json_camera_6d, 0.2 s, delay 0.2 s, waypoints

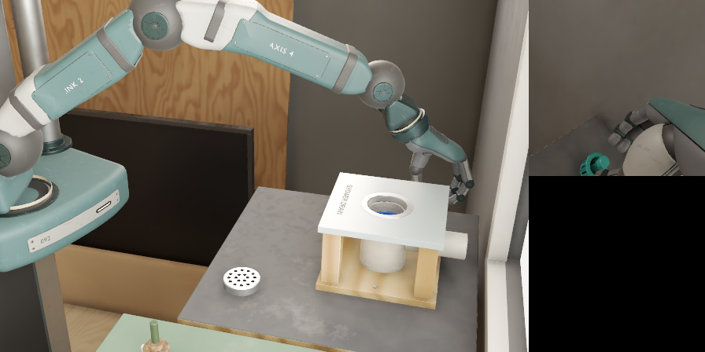R 297 33 1193, 0 89 46, 100 1 -2, 34, tips 15 22 124, 21 71 125, 4 72 125. Camera 645, 0 -89 -46
{"arm": {"position": [0.297, 0.033, 1.193], "rotation": [0.019, -0.460, 0.887, 1.000, 0.006, -0.019], "gripper": 0.034, "thumb": [0.015, 0.022, 0.124], "index": [0.021, 0.071, 0.125], "middle": [0.004, 0.072, 0.125]}}

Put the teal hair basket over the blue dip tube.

{"arm": {"position": [0.297, 0.036, 1.195], "rotation": [0.022, -0.458, 0.888, 1.000, 0.006, -0.021], "gripper": 0.027, "thumb": [0.015, 0.026, 0.124], "index": [0.021, 0.068, 0.125], "middle": [0.004, 0.070, 0.125]}}
